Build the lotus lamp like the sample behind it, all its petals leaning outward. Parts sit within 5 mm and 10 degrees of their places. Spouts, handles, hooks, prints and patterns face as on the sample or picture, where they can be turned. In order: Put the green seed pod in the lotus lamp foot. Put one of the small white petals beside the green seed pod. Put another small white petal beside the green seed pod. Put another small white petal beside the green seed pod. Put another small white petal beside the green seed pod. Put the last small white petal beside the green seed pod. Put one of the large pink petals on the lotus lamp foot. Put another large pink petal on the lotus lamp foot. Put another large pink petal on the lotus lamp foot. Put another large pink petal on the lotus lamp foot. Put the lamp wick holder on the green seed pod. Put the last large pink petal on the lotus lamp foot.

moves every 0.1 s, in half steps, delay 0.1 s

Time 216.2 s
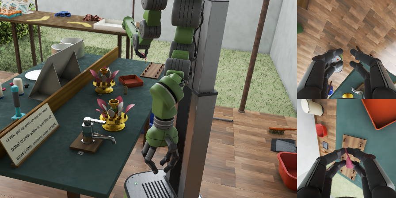C526 R506660752548587498413548505000t518493646i518506646m482507646r482493646e502617682 L522648432500600500404500471016t518516646i518484646m482484647r482516646e538596507

R407480436502478512500
R405484436500478510500
R407484434500476510500
R408486432500476510500
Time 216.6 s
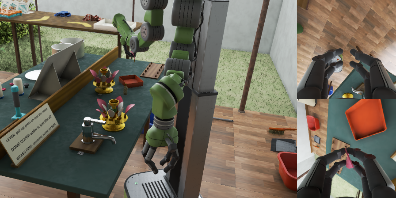C526 R486655740541591508409541492000t518493646i518506646m482507646r482493646e499617671 L522648432500600500404500471016t518516646i518484646m482484647r482516646e538596507

R410488430502476508500
R412488428502476508500
R416488424500474508500
R420490420498474506500
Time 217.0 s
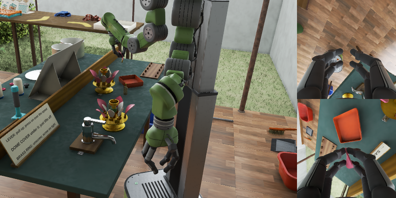C526 R467652726534593516410537477000t518493646i518506646m482507646r482493646e497616663 L522648432500600500404500471016t518516646i518484646m482484647r482516646e538596507

R426492414500474504500
R430492410500474504500
R434492408498474504500
R438494405498474504500
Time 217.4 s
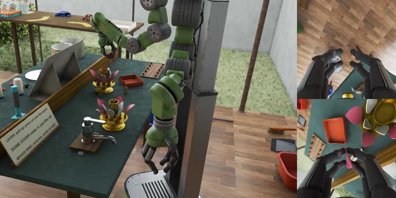C526 R450650709527594522415534460000t518493646i518506646m482507646r482493646e496614656 L522648432500600500404500471016t518516646i518484646m482484647r482516646e538596507

R444494401498474502500
R450496399498476502500
R456498395496476500500
R462498393496476500500
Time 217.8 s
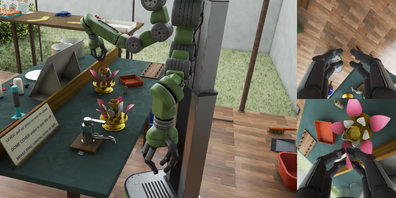C526 R438649689521594526423533445000t518493646i518506646m482507646r482493646e495611650 L522648432500600500404500471016t518516646i518484646m482484647r482516646e538596507

R470500389496474500500
R474502389496476500500
R481502388498476498500
R487502388498478498500
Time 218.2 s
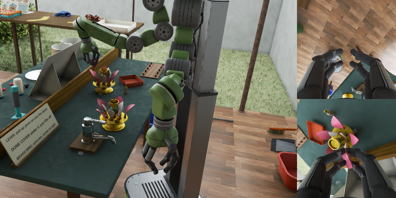C526 R430649667517594528434532432000t518493646i518506646m482507646r482493646e494608645 L522648432500600500404500471016t518516646i518484646m482484647r482516646e538596507

R493504388496478500500
R497504388496478500500
R501502388496478498500
R505502386496478498500t501518490i499475485m499472482r499527483
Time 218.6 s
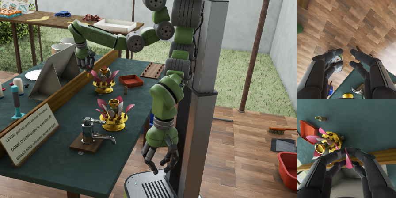C526 R427650643513594530446532422000t518493646i518506646m482507646r482493646e493606639 L522648432500600500404500471016t518516646i518484646m482484647r482516646e538596507

R509502388498476498500
R515502388498474500500
R523500388498474500500
R528500391498474498500
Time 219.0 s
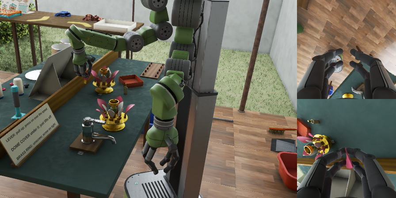C526 R428650619509594532461533414000t519493646i518506646m482506646r482493646e491604632 L522648432500600500404500471016t518516646i518484646m482484647r482516646e538596507

R536498393500472498500
R542496395500472498500
R552494399502470500500
R562494405504470500500
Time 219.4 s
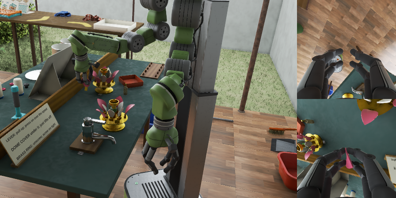C526 R434650596504594534479534408000t519493646i518506646m482506646r482493646e491602624 L522648432500600500404500471016t518516646i518484646m482484647r482516646e538596507

R570494412504470500500
R578492416504470500500
R586490424508470500500
R590492430510472498500
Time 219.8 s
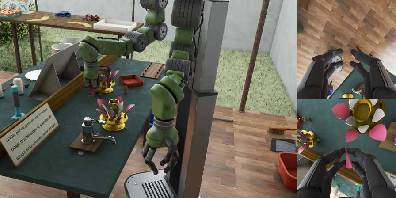C526 R447649577496593538499538407000t519493646i518506646m482506646r482493646e495599615 L522648432500600500404500471016t518516646i518484646m482484647r482516646e538596507

R594496432510470498500
R593504436510470500500
R591516444512472500500
R581528452512474500500e529482451 Le500502498
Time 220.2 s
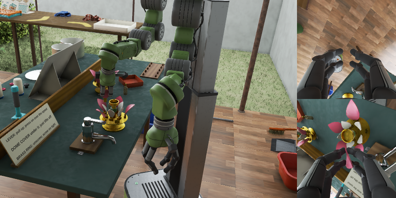C526 R465648562487589543518545413000t519493646i518506646m482506646r482493646e502594607 L522648432500600500404500471016t518516646i518484646m482484647r482516646e538596507

R563544467512478498500e523496461
R544554483508484498500
R524562503504490498500
R510556510500494500500
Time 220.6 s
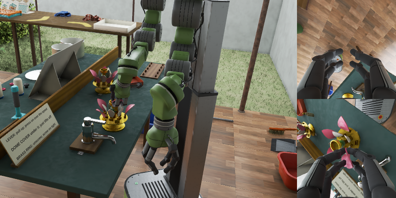C526 R479657554480585549531553421000t519493646i518506646m482506646r482493646e507594599 L522649432500600500404500471016t518516646i518484646m482484647r482516646e538597507

R502546516500498500500
R498530514
R498518510
R500512506
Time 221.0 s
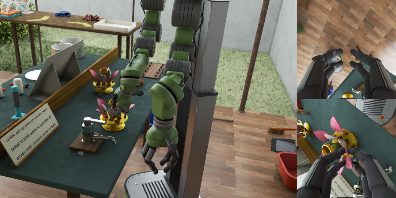C526 R480666556479584549533554423000t519493646i518506646m482506646r482493646e507601600 L522648432500600500404500471016t518516646i518484646m482484647r482516646e538597507

R500506504
hold
hold
hold
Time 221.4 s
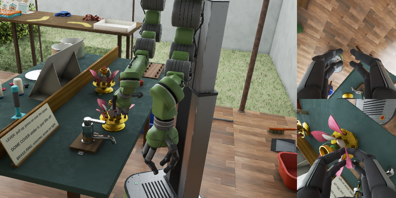C526 R479668556479584549533554422000t519493646i518506646m482506646r482493646e507602600 L522648432500600500404500471016t518516646i518484646m482484647r482516646e538597507

hold
hold
R502498504
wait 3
R500502504
R500506506498502498500
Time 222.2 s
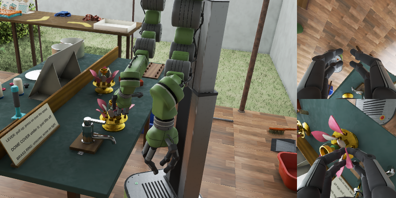C526 R479668556479585549533553422000t519493646i518506646m482506646r482493646e507602601 L522648432500600500404500471016t518516646i518484646m482484647r482516646e538597507

R500508506498504496500
R500510504
R500510502
R500510502
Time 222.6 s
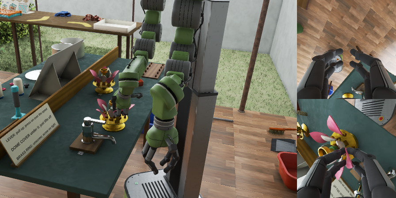C526 R479670557481585549533552421000t519493646i518506646m482506646r482493646e507603601 L522648432500600500404500471016t518516646i518484646m482484647r482516646e538597507

R502508502
R502508504
R502508504
R502510504
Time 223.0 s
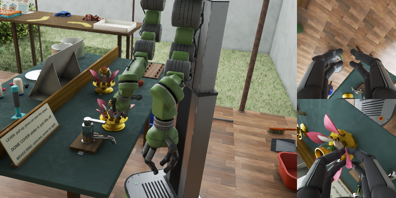C526 R479672557481585549533552421000t519493646i518506646m482506646r482493646e507605601 L522648432500600500404500471016t518516646i518484646m482484647r482516646e538597507

R502508504
hold
hold
R502500502504500502500t500514493i499481490m499478488r499522488
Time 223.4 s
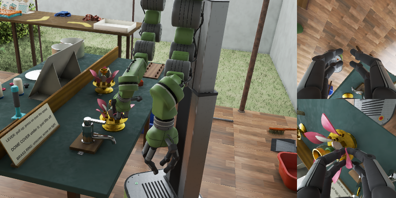C526 R479673557481585549533552421000t519493646i518506646m482506646r482493646e507606601 L522648432500600500404500471016t518516646i518484646m482484647r482516646e538597507

R502502500506500504500t500505498i500493497m500492497r500508497
Rt500499500i500501500m500501500r500499500
R502500502502500500500t500499500i500501500m500501500r500499500
Rt500499500i500502500m500502500r500499500
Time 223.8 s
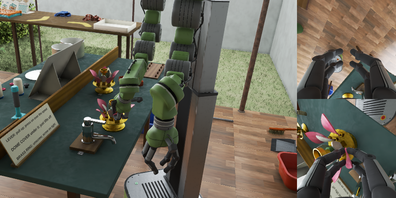C526 R479673556480584551532555423000t518491646i518507646m482507646r482491647e507605599 L522648432500600500404500471016t518516646i518484646m482484647r482516646e538597507

Rt500498500i500502500m500502500r500499500
Rt500494500i500507500m500507500r500494500
Rt500493500i500507500m500507500r500494500
R502496500t500496500
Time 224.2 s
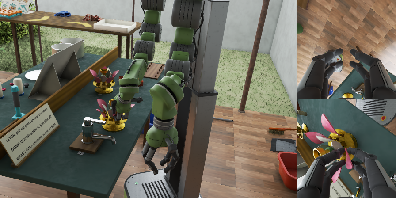C526 R479674556480583552532555423007t518488646i518511646m482511646r482489647e507605598 L522648432500600500404500471016t518516646i518484646m482484647r482516646e538597507

R506490492
R510480484
R515468472
R517458466496500500500
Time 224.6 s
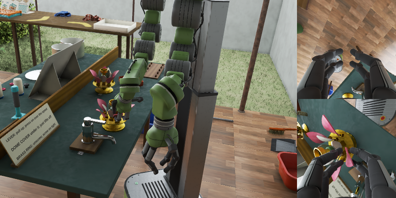C526 R480672555480583552532555423016t518484646i518516646m482516647r482484647e507603597 L522648432500600500404500471016t518516646i518484646m482484647r482516646e538597507

R515458472490500496500
R508462486484500494500
R502462500478500492500e497490536 Le500502498
R498460510474500489500
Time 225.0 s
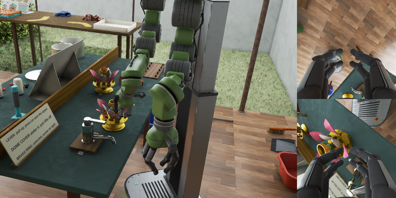C526 R483664548482587546534550420016t518484646i518516646m482516647r482484647e507599595 L522648431500600500404500471016t518516646i518484646m482484647r482516646e538597507

R498462512474500489500
R498472512480500492500
R498482506486500494500
R500492504492500496500
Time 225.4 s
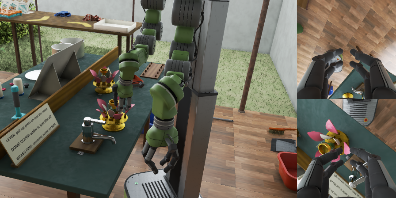C526 R482657550488594530536533413016t518484646i518516646m482516647r482484647e507600606 L522648432500600500404500471016t518516646i518484646m482484647r482516646e538597507

R500496502
hold
hold
hold
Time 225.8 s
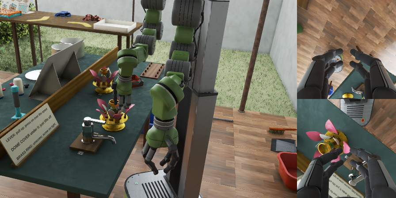C526 R482656549489596527537529412016t518484646i518516646m482516647r482484647e507600608 L522648432500600500404500471016t518516646i518484646m482484647r482516646e538597507

hold
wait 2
R502500502
hold
hold
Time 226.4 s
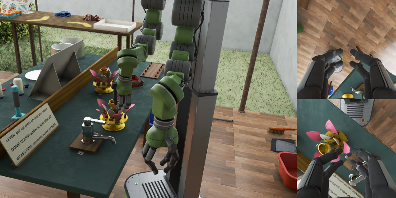C526 R482656550489596527537529412016t518484646i518516646m482516647r482484647e507600608 L522648432500600500404500471016t518516646i518484646m482484647r482516646e538597507

Rt500499500i500501500m500501500r500499500
R498492498498500500500t500494500i500507500m500507500r500493500
R496484488496500498500t500488500i500512500m500512500r500488500
R491470472494500496500t500484500i500516500m500516500r500484500e496496490 Le500490500
R485458458490500496500t500483500i500518500m500518500r500482500
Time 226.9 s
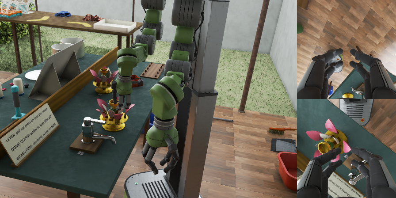C526 R482655548490596526537528411028t518478646i518522646m482522647r482478647e507600607 L522648432500600500404500471016t518516646i518484646m482484647r482516646e538597507

R481446448488500496500t500483500i500518500m500518500r500482500
R481442444488500496500t500483500i500519500m500519500r500481500
R483448452488500496500t500486500i500515500m500515500r500485500
R487458462490500496500
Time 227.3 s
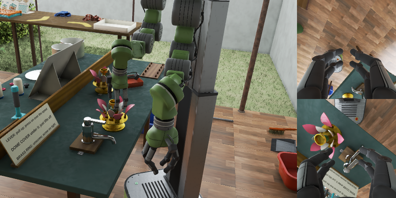C526 R478645538493598519538520410072t518456647i518543647m482543647r482457647e503595600 L522648432500600500404500471016t518516646i518484646m482484647r482516646e538596507

R493472476
R496482486496500498500i500502500
R498492496496500500500
R500496500
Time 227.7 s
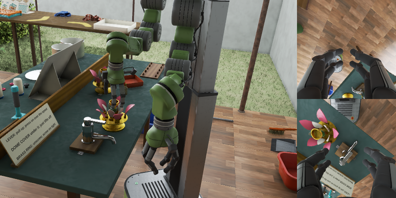C526 R476639531495599515538516409089t518447647i518552647m482552647r482448647e501592595 L522648432500600500404500471016t518516646i518484646m482484647r482516646e538596507

hold
hold
hold
hold
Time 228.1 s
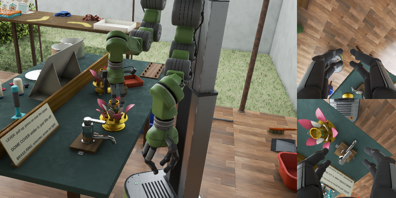C526 R475639531495599513538515409090t518447647i518553647m482552647r482448647e501592595 L522648432500600500404500471016t518516646i518484646m482484647r482516646e538596507

hold
hold
hold
hold
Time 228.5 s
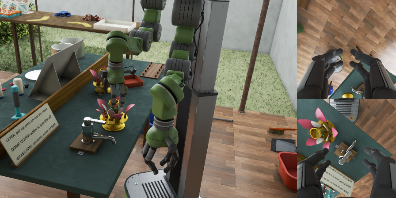C526 R475639531495599513538515409090t518447647i518553647m482552647r482448647e501592595 L522648432500600500404500471016t518516646i518484646m482484647r482516646e538596507

hold
hold
hold
hold
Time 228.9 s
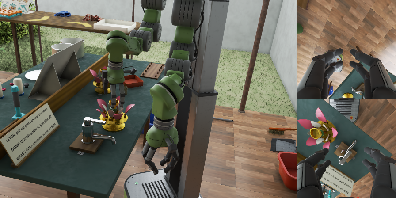C526 R475639531495599513538515409090t518447647i518553647m482552647r482448647e501592595 L522648432500600500404500471016t518516646i518484646m482484647r482516646e538596507

done
